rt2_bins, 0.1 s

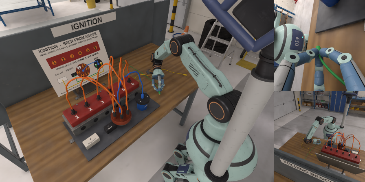R 370 -141 887, -56 68 -48, 31 -36 -88, 2, tips 0 -10 147, 8 4 147, -7 4 146. Base. Camera 32 579 1621, 43 -58 -69, -80 -60 1

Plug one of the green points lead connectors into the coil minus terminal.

0 128 128 135 128 128 128 255 128 126 129 127 131 128 129 129 128 128 128 128
